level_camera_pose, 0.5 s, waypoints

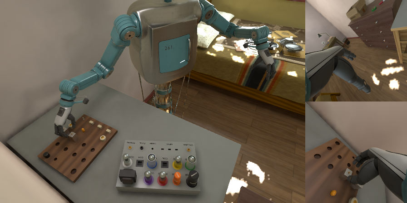R -442 707 532, 0 100 -1, -48 -1 -88, 41, tips 15 19 124, 24 74 125, 6 75 125. L 614 611 852, 0 100 0, -47 0 88, 96, tips 15 12 123, 21 -106 124, 4 -106 125. Base. Camera 816, -2 70 72, 100 3 0
R389677383500600499452499412041t500500500i500500500m500500500 L653653463500600500453500588096t500500500i500500500m500500500 B500500500

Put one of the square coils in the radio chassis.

R389679383500600499452499413041
